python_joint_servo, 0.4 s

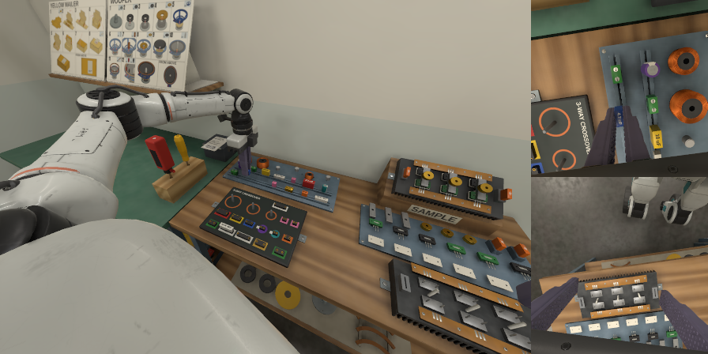R joints 125 47 -99 109 -62 98 -118, 392 -202 235, 0 0 -100, 0 100 0, 128. L joints 100 65 -106 79 96 -84 -61, 494 468 49, 1 0 -100, 96 28 1, 12. Torso joints 352. Base. Head 41 40. Camera 134 56 472, 58 50 -64, 66 -75 0
right.servo_j([2.177, 0.824, -1.733, 1.906, -1.090, 1.707, -2.058])
right.gripper.move(0.128)
left.servo_j([1.747, 1.135, -1.854, 1.373, 1.667, -1.459, -1.061])
left.gripper.move(0.012)
torso.move(0.352)
base.move(0.000, 0.000, 0.000)
head.move(0.717, 0.697)

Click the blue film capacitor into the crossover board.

left.servo_j([1.789, 1.260, -1.823, 1.777, 1.627, -1.512, -0.777])
left.gripper.move(0.000)
